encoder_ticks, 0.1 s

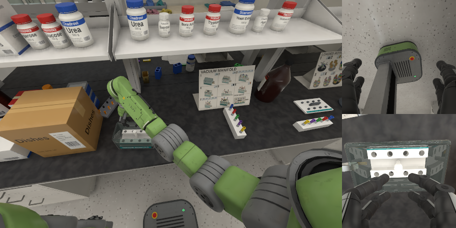R joints -36 39 34 34 132 134 84, 552 146 1077, 0 2 -100, 13 99 2, 32, tips 18 -24 146, 18 24 146, -18 24 146, -18 -24 147. L joints 84 4 -3 66 147 99 -128, 98 437 694, -7 -28 -96, 97 -26 0, 126, tips 18 74 147, 18 -74 147, -18 -74 147, -18 74 147. Torso joints 843. Base. Head -8 51. Camera 107 -8 1683, 62 -9 -78, -14 -99 0
1643,2486,2430,2435,3545,3568,3002,32,18,-24,146,18,24,146,-18,24,146,-18,-24,147,2999,2089,2009,2796,3722,3179,586,126,18,74,147,18,-74,147,-18,-74,147,-18,74,147,843,0,0,2048,1956,2634

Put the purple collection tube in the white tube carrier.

1643,2489,2428,2431,3547,3565,3004,32,18,-24,147,18,24,146,-18,24,146,-18,-24,147,2999,2090,2008,2794,3723,3177,587,126,18,74,147,18,-74,147,-18,-74,147,-18,74,147,843,0,0,2048,1956,2634
